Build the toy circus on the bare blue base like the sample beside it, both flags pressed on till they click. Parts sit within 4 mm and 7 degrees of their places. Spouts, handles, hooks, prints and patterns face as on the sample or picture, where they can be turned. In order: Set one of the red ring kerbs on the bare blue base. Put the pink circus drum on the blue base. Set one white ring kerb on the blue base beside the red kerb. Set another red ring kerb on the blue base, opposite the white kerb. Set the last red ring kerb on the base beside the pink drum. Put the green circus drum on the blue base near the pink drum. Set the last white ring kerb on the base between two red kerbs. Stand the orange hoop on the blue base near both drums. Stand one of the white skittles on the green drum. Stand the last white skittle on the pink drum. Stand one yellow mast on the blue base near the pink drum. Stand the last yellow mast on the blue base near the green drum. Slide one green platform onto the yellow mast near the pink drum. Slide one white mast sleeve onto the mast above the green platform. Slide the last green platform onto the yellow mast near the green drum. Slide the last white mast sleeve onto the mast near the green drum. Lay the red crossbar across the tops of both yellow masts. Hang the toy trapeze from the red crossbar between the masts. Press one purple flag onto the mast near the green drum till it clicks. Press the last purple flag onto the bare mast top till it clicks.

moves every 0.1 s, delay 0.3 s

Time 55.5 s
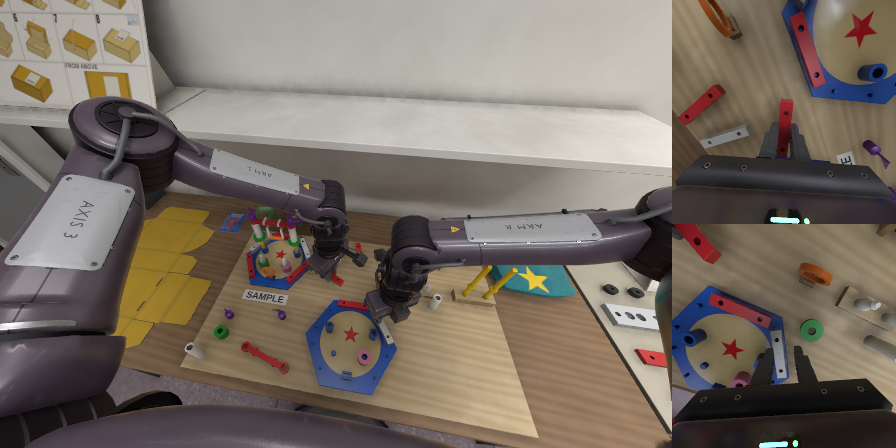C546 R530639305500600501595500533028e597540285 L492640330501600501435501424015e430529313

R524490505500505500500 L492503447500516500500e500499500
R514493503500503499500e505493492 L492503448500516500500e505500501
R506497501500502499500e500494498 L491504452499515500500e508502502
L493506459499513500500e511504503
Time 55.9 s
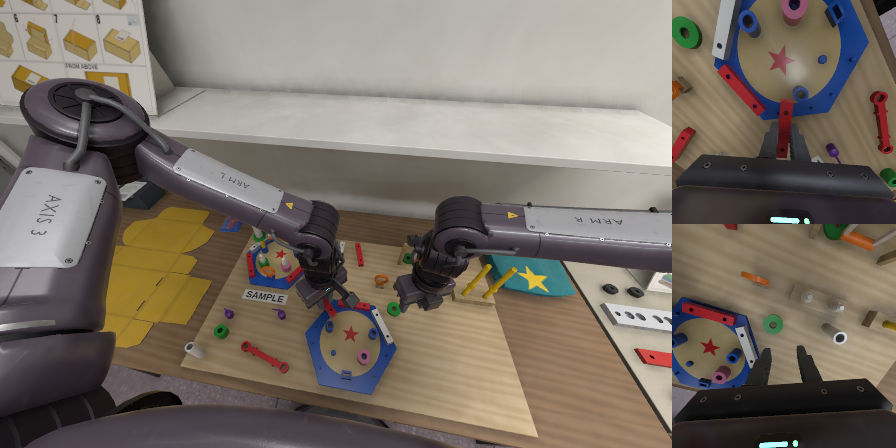C546 R546632308499600501598501522036e608537275 L488639306501600500418501443015e428527312

L495508472500508500500
L497508484500504500500
L499505493
L499502498500501500500
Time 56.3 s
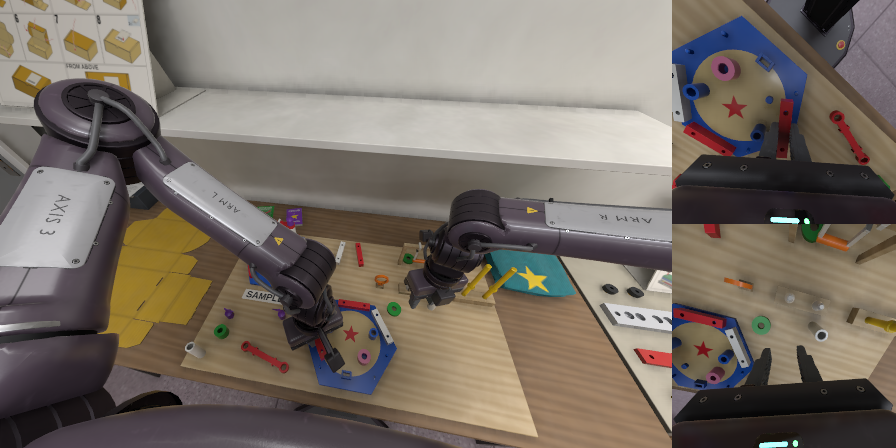C546 R549630309500600501598500519036e608535274 L486641287501600500408501461015e433528313

hold
hold
hold
hold
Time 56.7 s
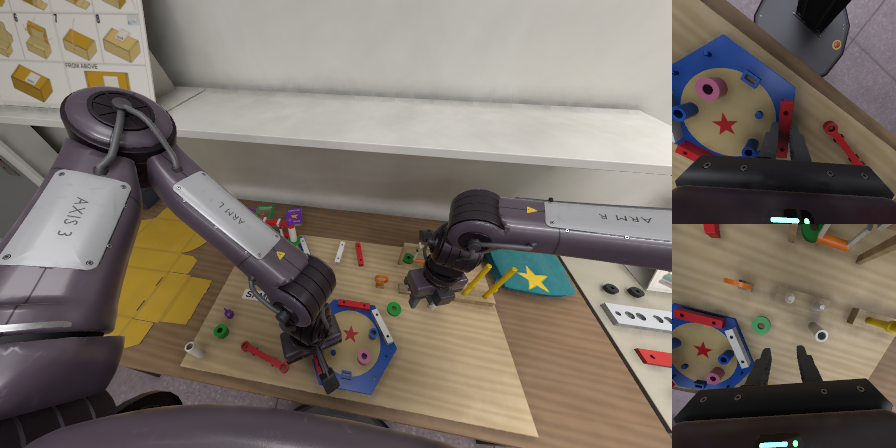C546 R549630309500600501598500519036e608535274 L485643284501600500407501464015e433529313

hold
L499500500
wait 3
L500500499
L500502499
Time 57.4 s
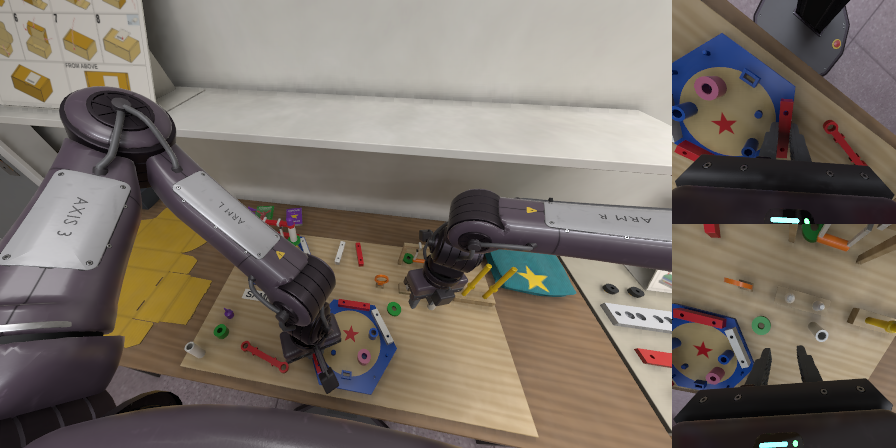C546 R549630309500600501598500519036e608535274 L485643285501600500407501464015e433529313

L500504499
L499504499
L499504499
L500504499
L500504499
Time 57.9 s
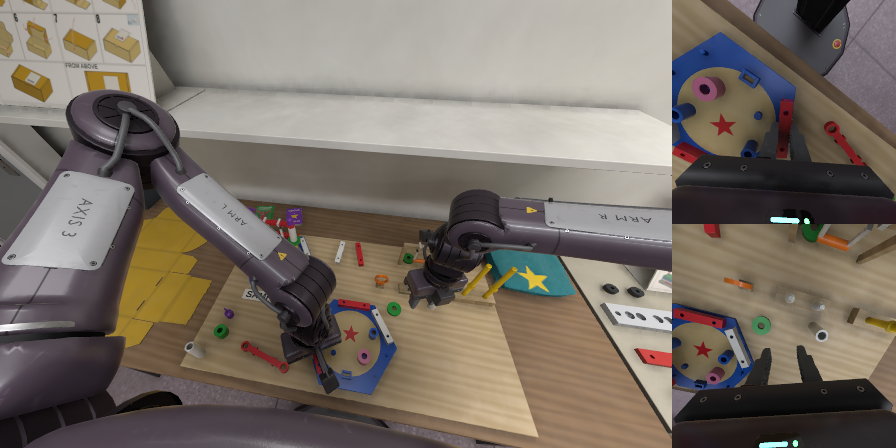C546 R549630309500600501598500519036e608535274 L485645285501600500407500464015e434530314

L499504499
L499505500
L499506499
hold
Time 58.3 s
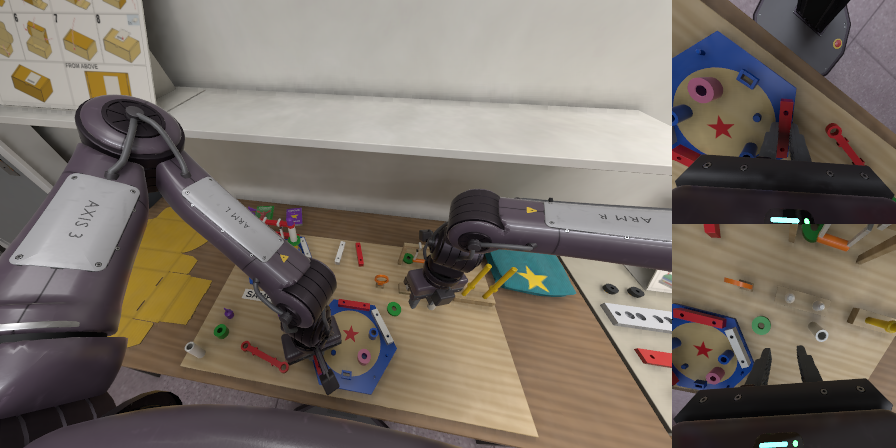C546 R549630309500600501598500519036e608535274 L485646285501600500407501464015e434532314

L499500499
hold
hold
hold
hold
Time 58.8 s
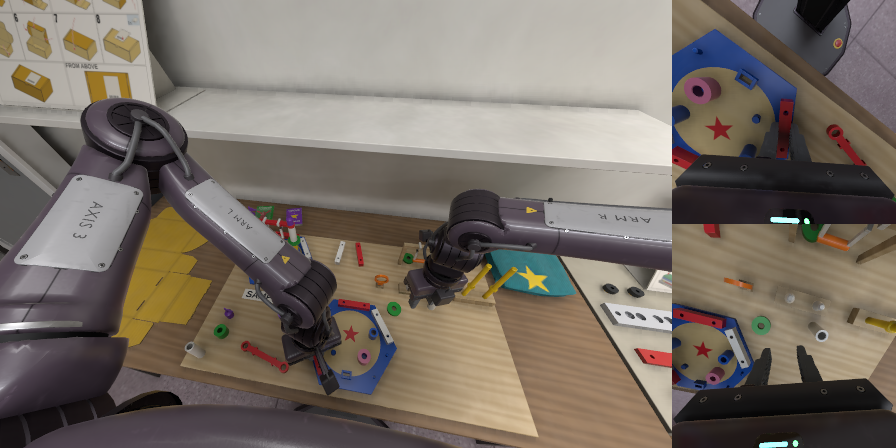C546 R549630309500600501598500519036e608535274 L485647285501600500407501464015e434532314

hold
L499500499500500500513
hold
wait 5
R497497501 L500495500
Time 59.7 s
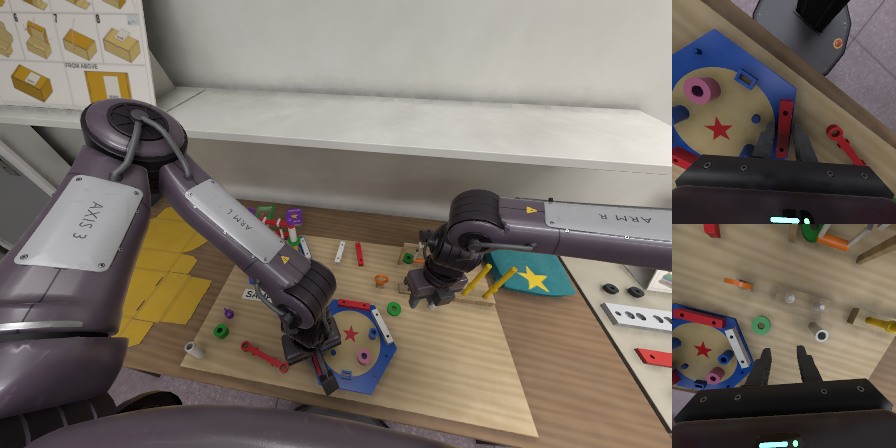C546 R549630309500600501598500519036e608535274 L485647284501600500407501464028e434532314

R494494503 L500487500
R485495510500501500500 L496480502
R473498519500503500500 L491475506500500500522
R464503526500503500500 L482477514
R461507528500503500500 L472484523e448501486
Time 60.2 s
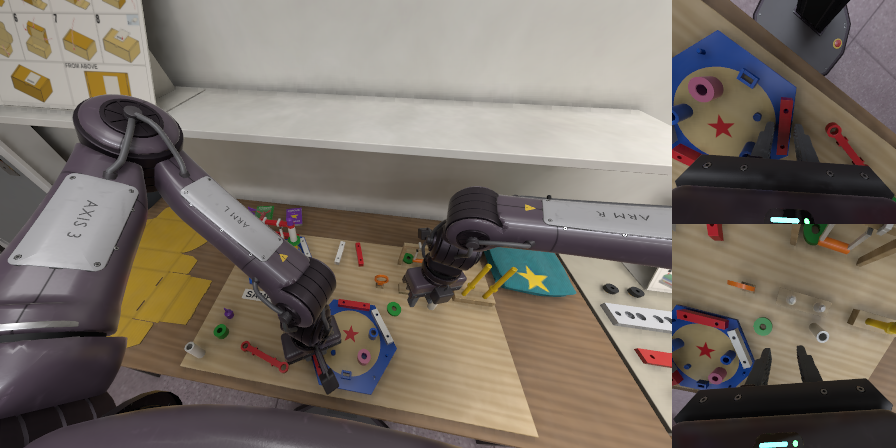C546 R547629310500600501598500519036e605535277 L485644285501600500407501464028e432529313

R460509529500503500500 L465493528e438518483
R461509529501503500500 L461500530e441525479
R462509528501503500500 L458503526e445522473
R462509528501503500500 L455504519
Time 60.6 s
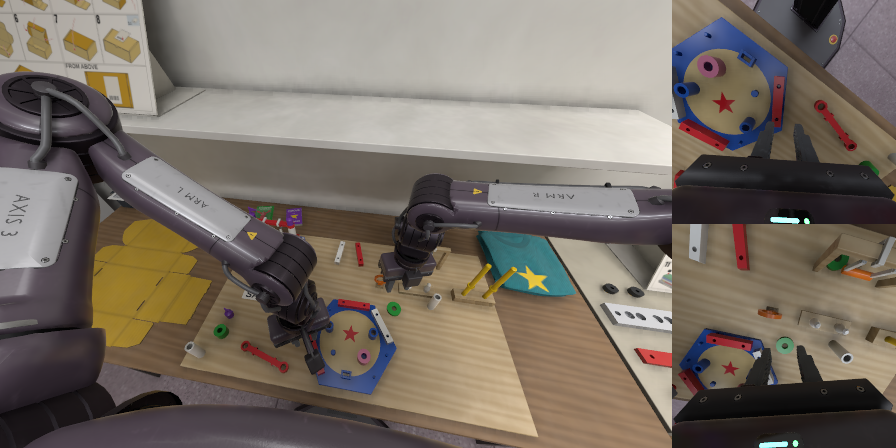C546 R531631322500600500599500514036e589537290 L476635293501600500407501464028e410529306

R465510527500503500500e453509515 L453504511
R468509527500503500500 L452504503e457520457
R480508527501503500500 L452504494e459525450
R496508526 L453504488e466525446
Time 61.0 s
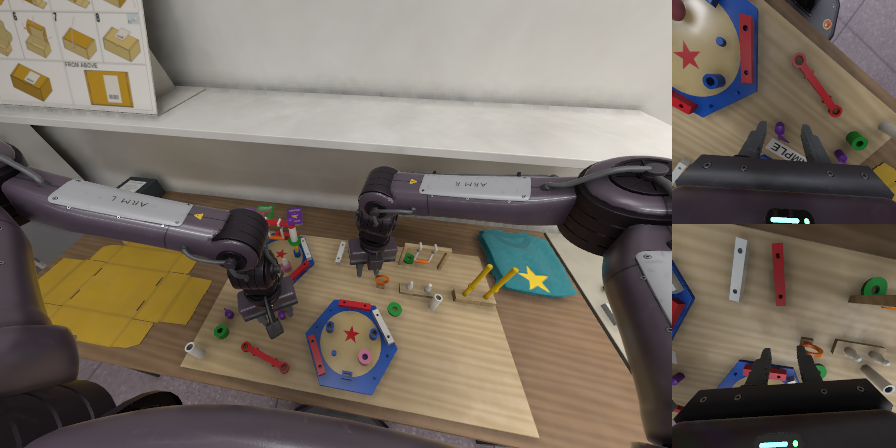C546 R514636335500600500600500510036e570541297 L457637303501600500407501464050e388536291

R512507524501501501500 L458505486e472526446
R524506522 L463507486
R525505518 L472508489
R518503511 L484509494500500501500
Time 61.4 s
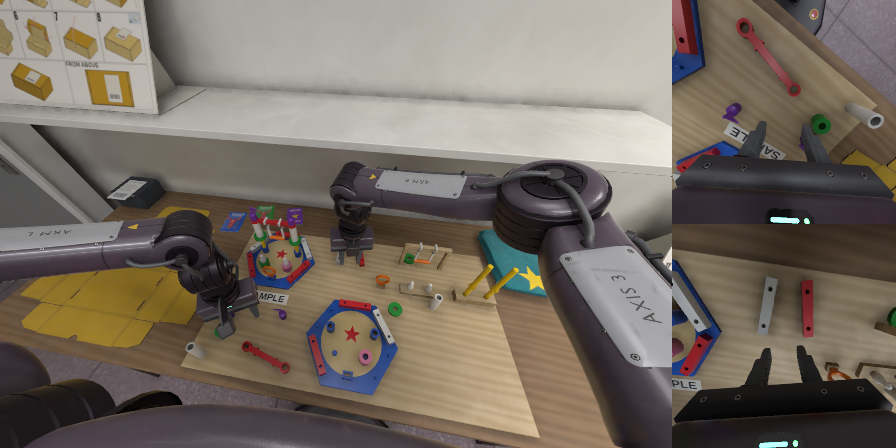C546 R508640347501600500600499506036e560544299 L436639301501600500407501464050e373548266

R510501506 L493507498
hold
hold
L501499498
